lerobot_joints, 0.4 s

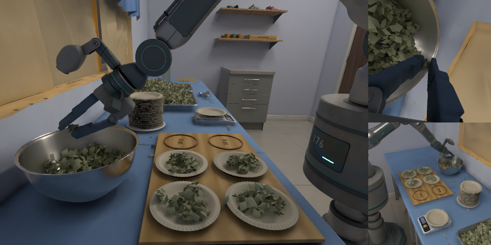R joints -6 55 85 1 -12 89, 853 81 171, 78 7 -62, 61 5 79, 14. Torso joints 221. Base. Camera 617 531 342, -6 -94 -33, -100 5 3
{"j1.pos": -5.7, "j2.pos": 55.0, "j3.pos": 84.9, "j4.pos": 1.2, "j5.pos": -12.1, "j6.pos": 89.2, "grip.pos": 16, "t1.pos": 220.8, "forward.pos": 0.0, "left.pos": 0.0, "turn_left.pos": 0.0}

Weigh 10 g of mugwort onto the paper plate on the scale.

{"j1.pos": -5.7, "j2.pos": 54.0, "j3.pos": 78.4, "j4.pos": -0.5, "j5.pos": 10.5, "j6.pos": 90.8, "grip.pos": 33, "t1.pos": 220.9, "forward.pos": 0.0, "left.pos": 0.0, "turn_left.pos": 0.0}
